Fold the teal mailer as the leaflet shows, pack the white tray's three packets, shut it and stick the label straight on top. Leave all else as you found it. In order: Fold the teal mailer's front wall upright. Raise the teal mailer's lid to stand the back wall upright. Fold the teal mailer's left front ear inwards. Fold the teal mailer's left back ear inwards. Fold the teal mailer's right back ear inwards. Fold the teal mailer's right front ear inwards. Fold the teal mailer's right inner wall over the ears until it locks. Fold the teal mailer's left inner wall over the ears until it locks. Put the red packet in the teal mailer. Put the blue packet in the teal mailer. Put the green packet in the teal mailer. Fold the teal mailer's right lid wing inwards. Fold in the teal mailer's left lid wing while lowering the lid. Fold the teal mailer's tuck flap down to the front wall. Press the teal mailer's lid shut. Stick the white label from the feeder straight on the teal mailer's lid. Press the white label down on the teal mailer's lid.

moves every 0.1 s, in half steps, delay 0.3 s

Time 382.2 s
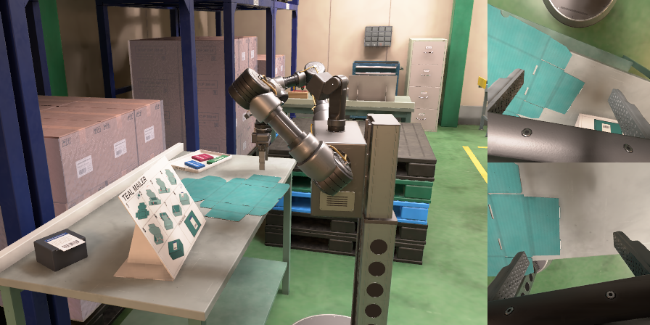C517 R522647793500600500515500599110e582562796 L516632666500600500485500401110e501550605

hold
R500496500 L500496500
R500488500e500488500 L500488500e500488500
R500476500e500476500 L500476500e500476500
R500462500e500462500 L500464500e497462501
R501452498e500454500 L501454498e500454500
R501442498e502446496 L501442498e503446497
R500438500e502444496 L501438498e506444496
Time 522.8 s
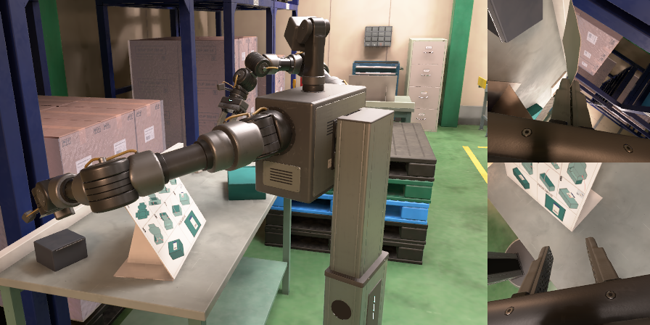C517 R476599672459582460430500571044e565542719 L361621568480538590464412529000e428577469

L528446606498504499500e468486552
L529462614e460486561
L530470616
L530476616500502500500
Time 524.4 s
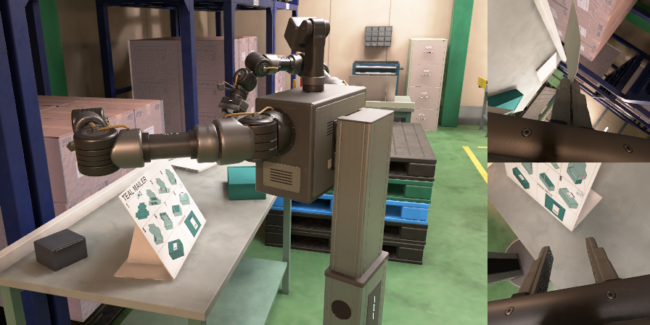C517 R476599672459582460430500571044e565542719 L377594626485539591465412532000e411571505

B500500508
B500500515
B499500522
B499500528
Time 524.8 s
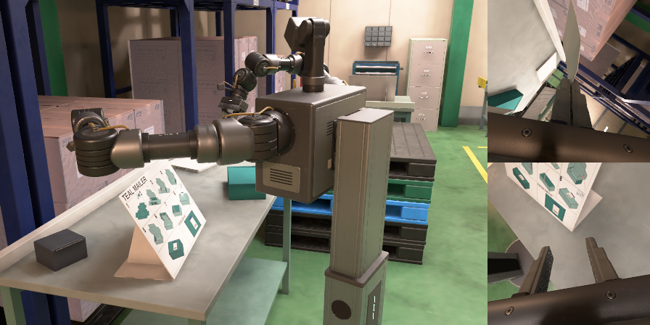C517 R476600672459582460430500571044e564542719 L376594625484539591465412532000e412571503

R499500497 L500500496 B499500533
B500500539
B499500544
L499500497 B499500550
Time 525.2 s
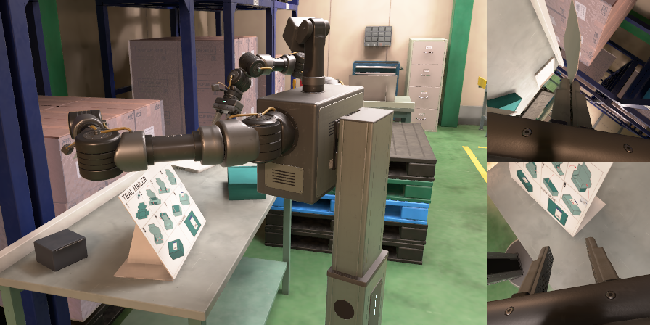C517 R469599666462582457425500566044e552542719 L373594613478539590463412529000e417571493

R499498497 B499500556
B499500561
B498500565
B498500569
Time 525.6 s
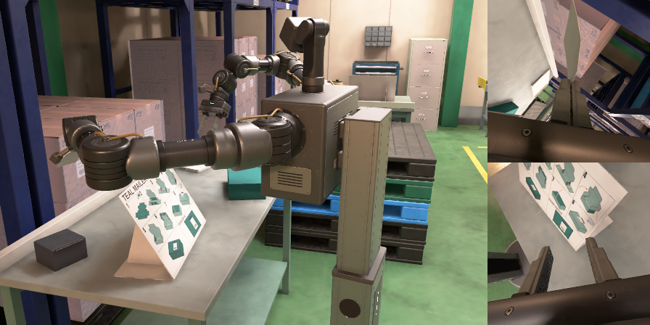C517 R457600654468582452417500556044e532542717 L369594589467539586459412524000e429571474

B499500573
L501498498 B499500577
B498500579
R499500497 B498500583
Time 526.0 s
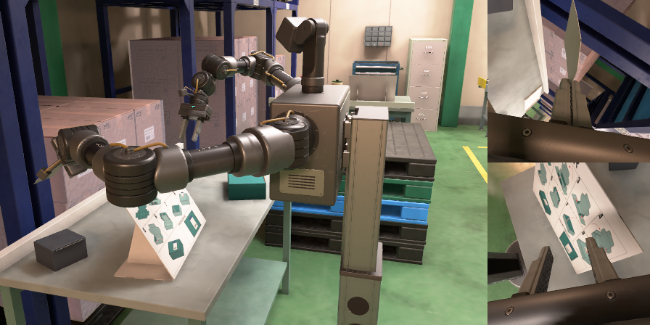C517 R443599633477582447408500539044e503542709 L369594552451539578456412516000e450571450

B498500585
B498500588
B498500590
R502500501 B498500591
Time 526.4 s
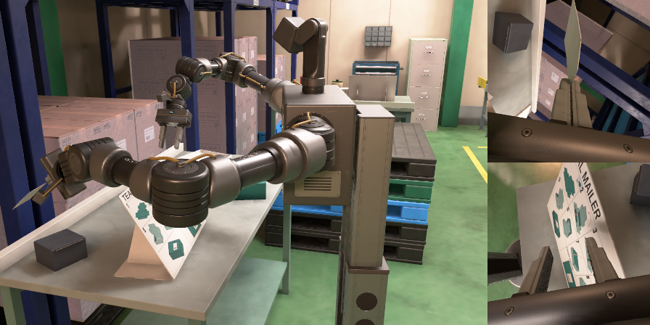C517 R431599601492582443401500514044e472542692 L379594504433539563453412504000e481571429

L503500499 B498500590
B498500591
B498500591
B498500591
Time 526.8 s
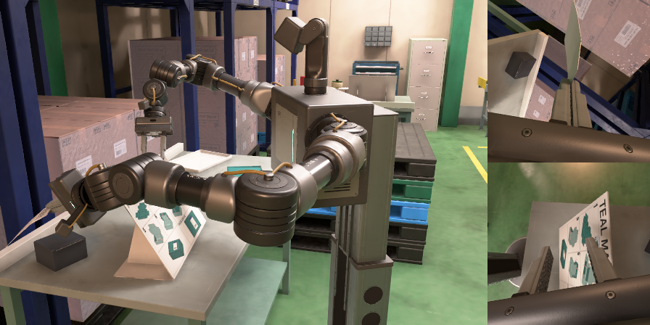C517 R427600567507582443401500489044e444542666 L402594460419539544453412492000e519571414

L501498503500498500500 B498500591
B498500588
B498500586
B498500584
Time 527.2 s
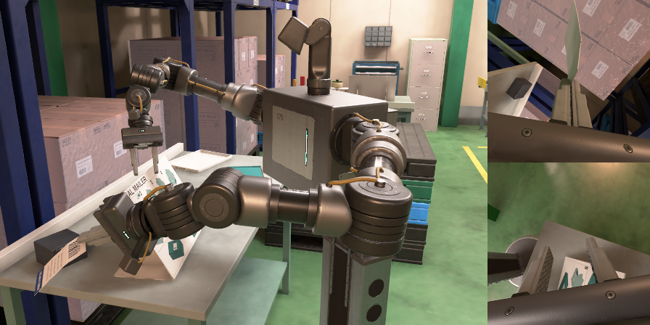C517 R431600538519582446406500466044e423542634 L431594428411539525457412482000e561571409

B499500581
B499500579
B498500576
L498500499 B498500572
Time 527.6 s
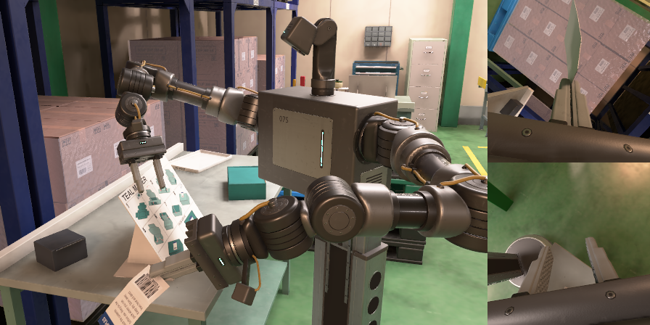C517 R443600508532582452417500445044e411542600 L469594401408539502463412471000e599571414

B498500567
B499500563
B499500558
R497500501 L497500501 B499500553
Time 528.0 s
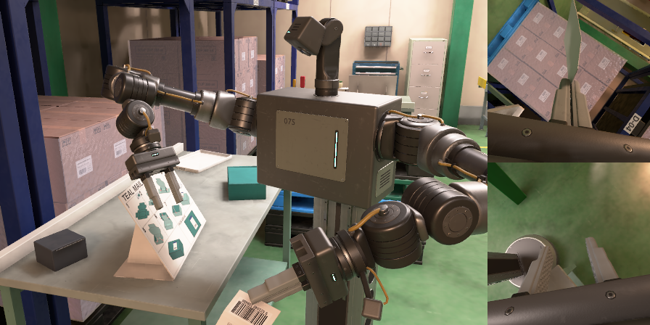C517 R460599482542582461432500427044e408542569 L511594385410539480470412463000e630571426

R497500501 B499500548
B499500542
B499500536
B499500531
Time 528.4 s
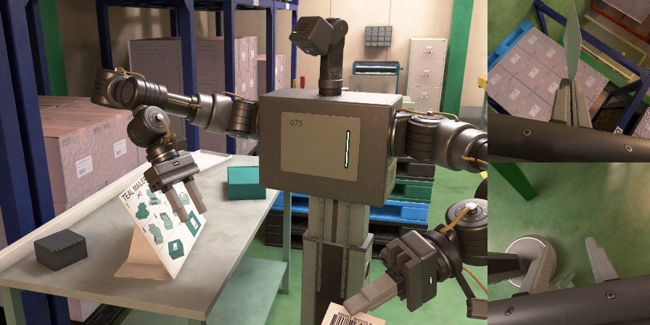C517 R473600470547582467443500418044e410542546 L537594380414539468476412459000e651571438

L497500501 B499500524
R497500501 L497500501500502500500 B499500518
R497500503 L496500500 B500500512
hold
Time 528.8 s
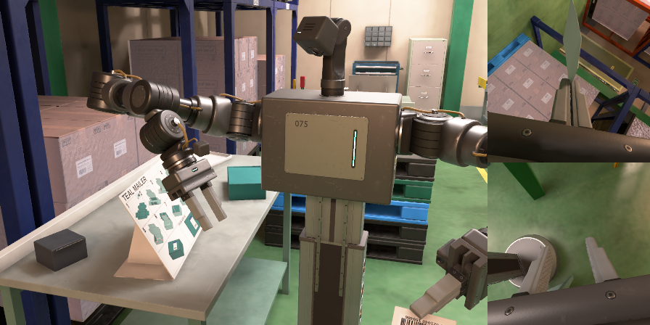C517 R483599462550582472451500413044e413542532 L556594379417539459480412457000e663571448

B498500501
B493500499
B487500500
B481500500
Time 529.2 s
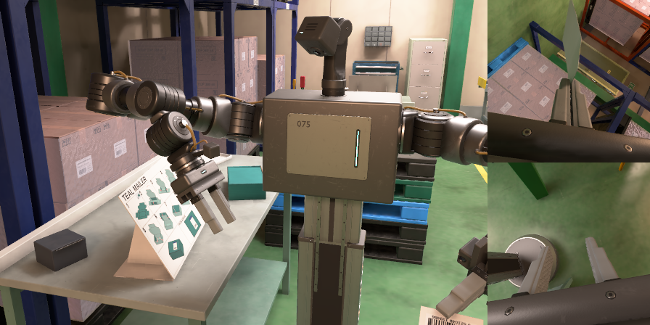C517 R486600460551582474454500411044e414542530 L561594379418539458481412457000e665571450

B475500500
L502496505 B469500500
B463500501
B458500501
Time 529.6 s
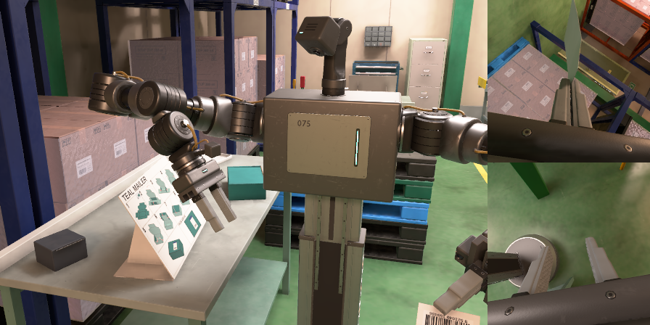C517 R488600467551582473454500411044e416542537 L562594386418539458481412457000e667571456

B453500501
B449500500
B443500500
B440500500
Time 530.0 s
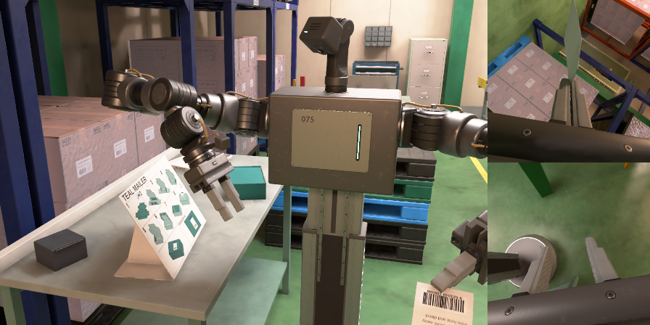C517 R493600480551582474454500411044e421542552 L567594399418539458481412457000e673571472

B435500500
B433500500
B429500499
B427500499
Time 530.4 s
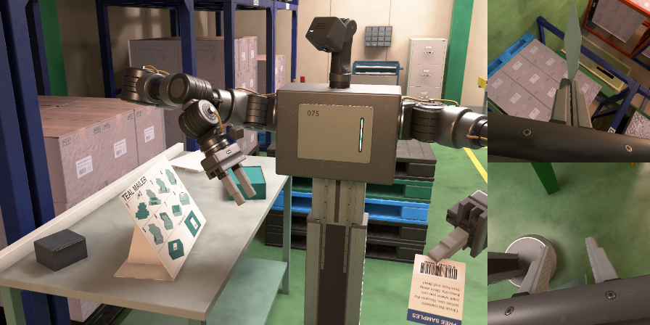C517 R501600506551582473454500411044e429542575 L576594425418539458481412457000e680571495

B424500499
B423500500
B421500500
B422500500
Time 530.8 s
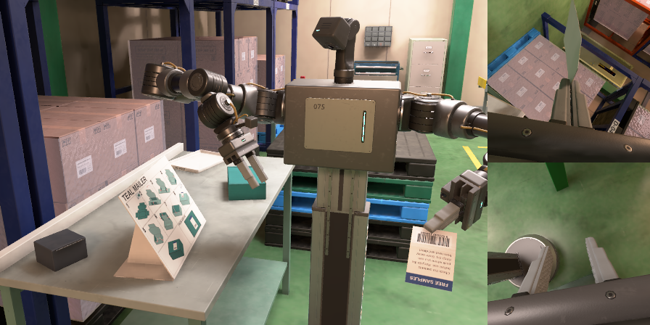C517 R510599534551582473454500411044e438542604 L585594453418539458481412457000e689571523

B422500500
B421500500
B423500499
B423500499
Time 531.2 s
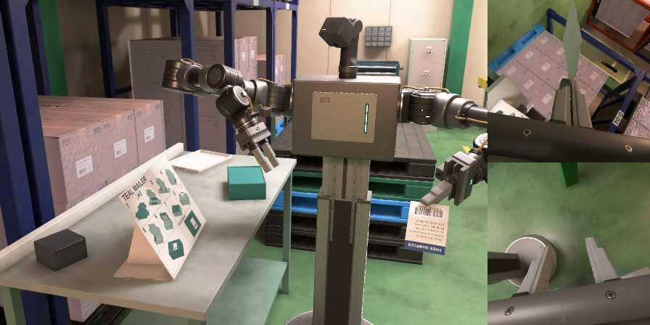C517 R521599565551582473453500411044e448542635 L595594484418539458481412457000e700571554

B425500499
B427500500
B430500500
B433500500
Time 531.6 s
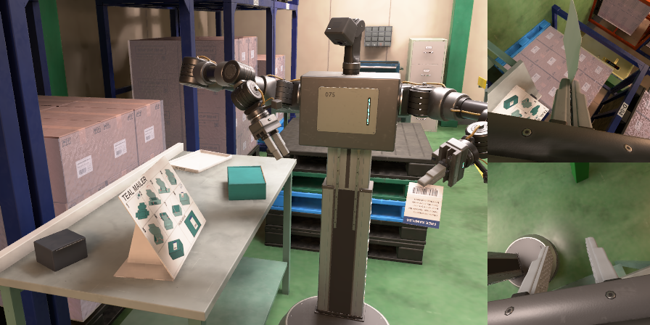C517 R529599591551582473453500412044e458542665 L603594510418539458481412457000e709571583

B437500500
B441500500
B445500500
B449500500
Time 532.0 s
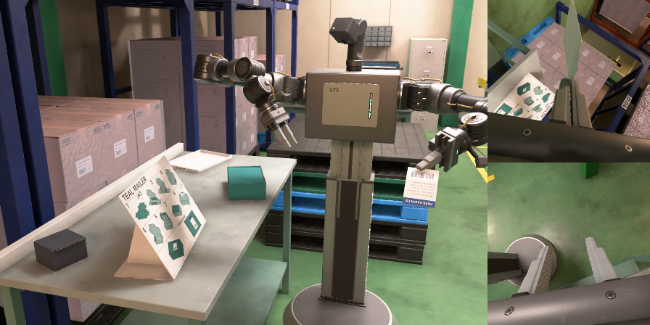C517 R539599621551582473453500412044e467542691 L613594540418539458481412457000e718571610

B453500500
B458500499
B465500499
B470500500
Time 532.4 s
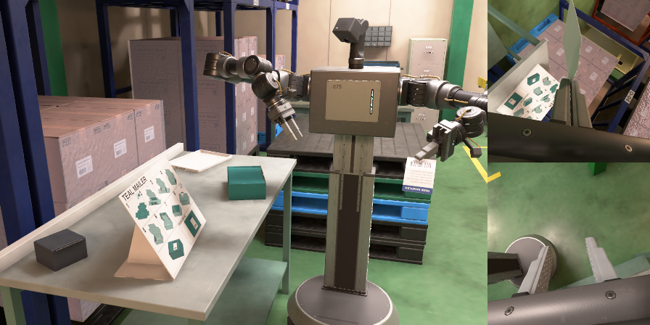C517 R546599641551582473453500412044e474542711 L620594560418539458481412457000e725571630

B476500500
B482500500
B488500500
hold
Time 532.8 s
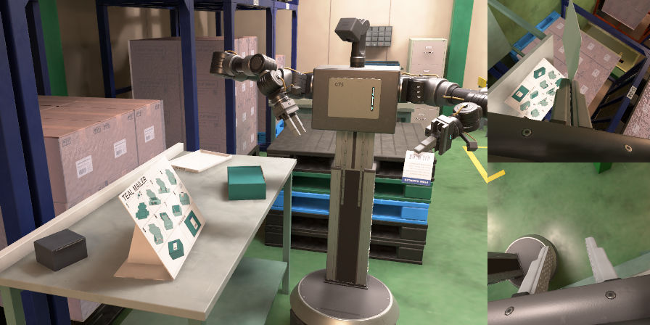C517 R550599653551582473453500412044e478542724 L624594572418539458481412457000e729571642

B498500497
B500500489
B500500479
R497500503 L495498502 B500500469
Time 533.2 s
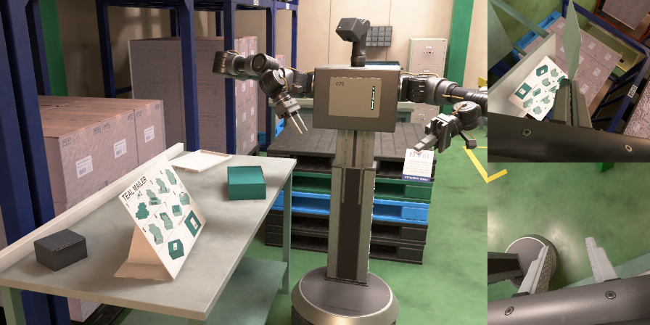C517 R551599657551582473453500412044e479542727 L625594576418538458481412457000e730571645

B499500460
B499500451
L497500501 B500500443
R499500502 L498500499 B500500435
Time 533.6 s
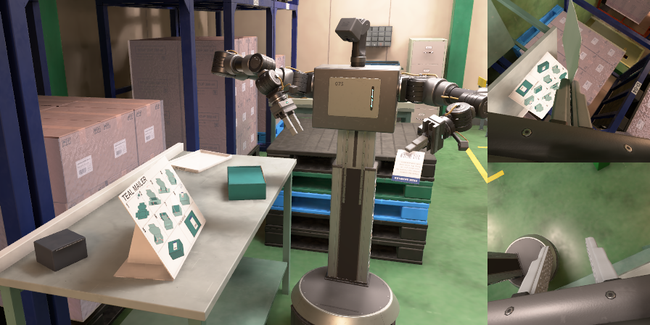C517 R544599662549582470448500415044e476542739 L613594576415539463478412458000e720571637

R497500501 B500500429
L497500503 B499500423
B499500419
L498498506 B499500416
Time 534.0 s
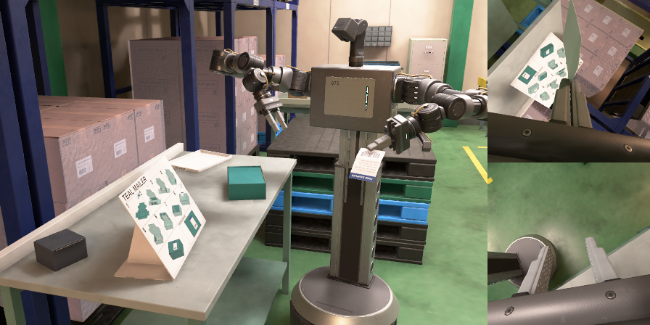C517 R528600677543582462434500425044e474542766 L582594581410539478471412462000e696571623

B499500414
B499500414
B499500413
B499500415
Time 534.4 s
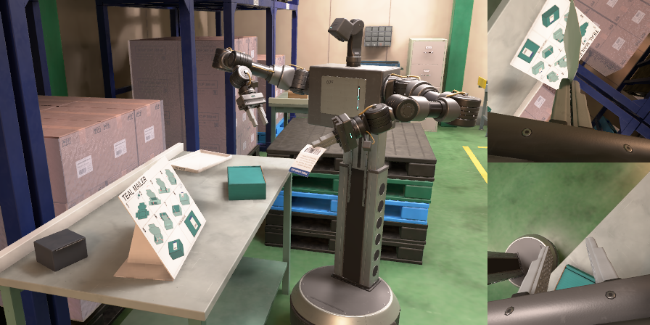C517 R511599703533582453419500442044e479542802 L540594597408539499463412470000e661571611

B499500418
B500500422
B500500427
B499500432
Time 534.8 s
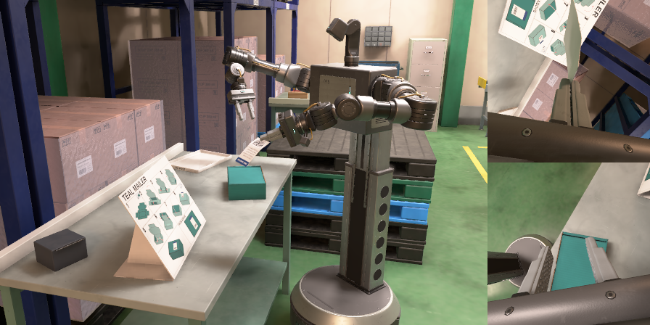C517 R498600737520582446406500466044e492543837 L498594627411539524457412481000e623571608

L502500496 B499500440
Le501492498 B500500447
B500500457
R502500496 L502500496 B499500465
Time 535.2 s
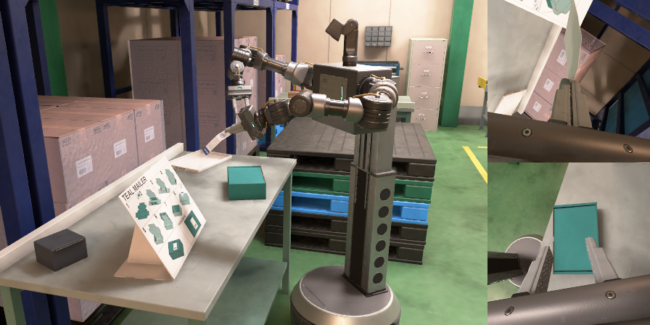C517 R495600760510582443401500483044e509543862 L476594652417539539454412489000e592571612

B499500475
L504500495 B500500485
R500498496 L504500495
hold
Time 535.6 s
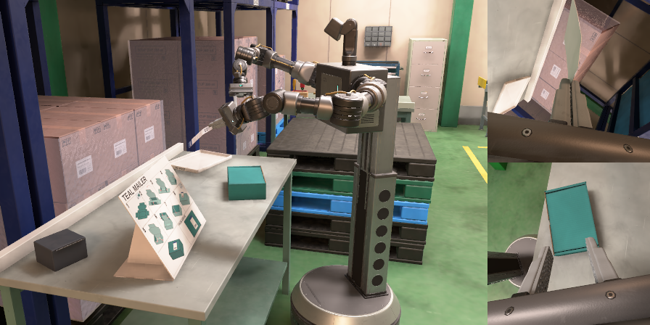C517 R496600776503582443400500495044e520542874 L464594670422539549453412495000e577570616

R499500497
hold
hold
R500524500 L512512522
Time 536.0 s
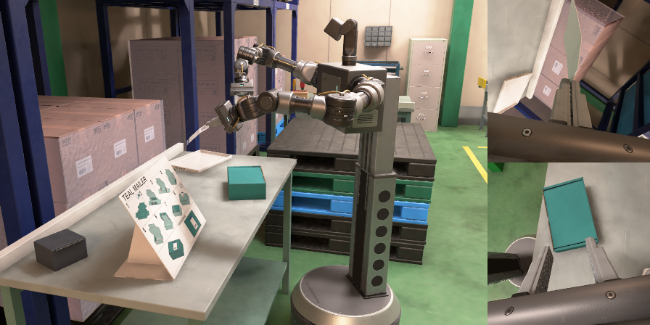C517 R496599777502582443400500496044e521542875 L463594673423539550453412495000e575570616

R496550498 L526530543
R493580495 L541550569500502500500
R490596494500498500500 L550558583
R490606494 L555564594
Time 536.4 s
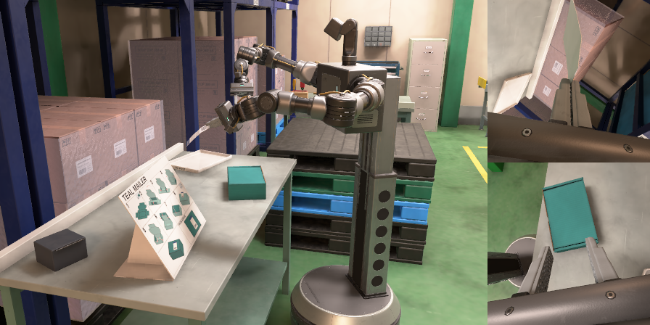C517 R496602777502582443400500497044e520545874 L464595675423539550453412495000e576572616

R489608495e481558488 L556564596500502500500
R492608494e483556484 L558566597
R490606494e485556485 L558566595500502500500
R492608494e486560481 L558566595
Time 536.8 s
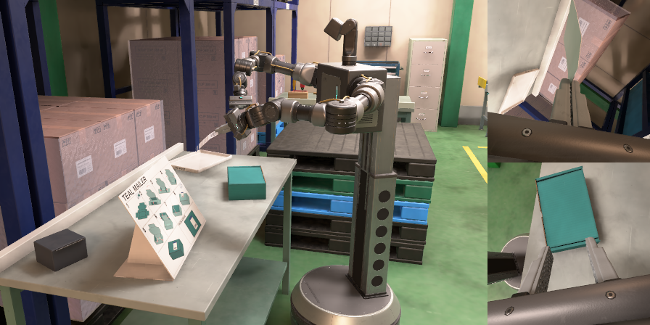C517 R494620776503582443400500495044e516555873 L473606690423539551453412496000e576579617

R490606494500498500500 L556564594500502500500
R492592494 L556564594e474556532
R493574497 L556568594500502500500e474564537
R496542498 L556566594
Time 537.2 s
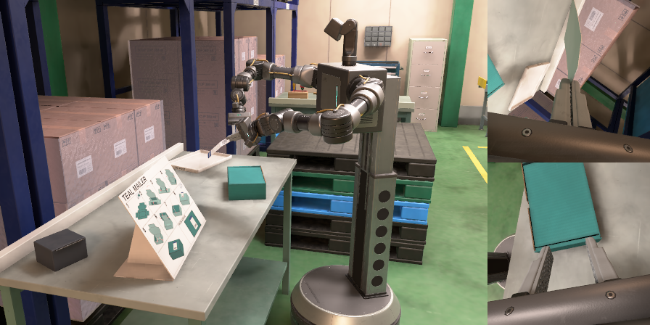C517 R492642774503582443400500495044e513566869 L485620710423539551453412496000e572588620

R500518500 L558566595500502500500
L558564595
L555564592500502500500
L547556580
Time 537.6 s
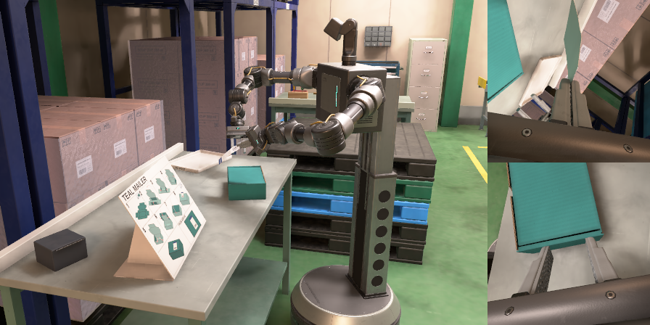C517 R491652774504582443400500494044e512572867 L493631725424539552453412497000e568601628

L539544563502502501500e506574550
R500500500 L522524537
L511512515
hold
